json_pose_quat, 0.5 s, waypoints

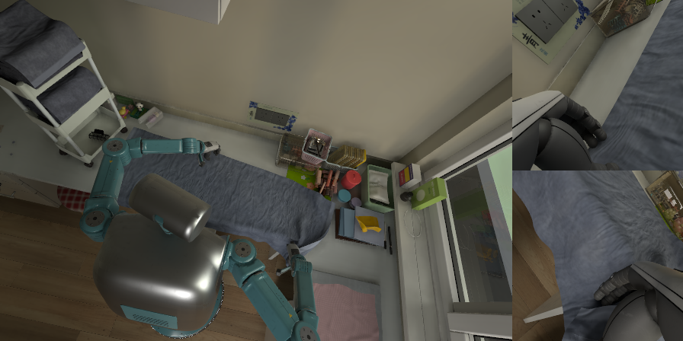R 225 -483 723, -13 -15 -98, 98 14 -15, 72, tips 15 3 124, 21 90 125, 4 90 125. L 629 -1 778, 5 -4 -100, -82 57 -7, 31, tips 15 -24 124, 21 -69 125, 4 -70 125. Camera -24 -189 1928, 48 -4 -88, 19 -97 15
{"right": {"position": [0.225, -0.483, 0.723], "rotation": [0.002, -0.647, -0.756, 0.099], "gripper": 0.072, "thumb": [0.015, 0.003, 0.124], "index": [0.021, 0.090, 0.125], "middle": [0.004, 0.090, 0.125]}, "left": {"position": [0.629, -0.001, 0.778], "rotation": [0.015, -0.464, 0.885, -0.029], "gripper": 0.031, "thumb": [0.015, -0.024, 0.124], "index": [0.021, -0.069, 0.125], "middle": [0.004, -0.070, 0.125]}}

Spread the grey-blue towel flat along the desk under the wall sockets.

{"right": {"position": [0.225, -0.484, 0.719], "rotation": [-0.001, -0.650, -0.753, 0.105], "middle": [0.004, 0.091, 0.125]}, "left": {"position": [0.629, -0.001, 0.775], "thumb": [0.015, -0.023, 0.124], "index": [0.020, -0.069, 0.125]}}
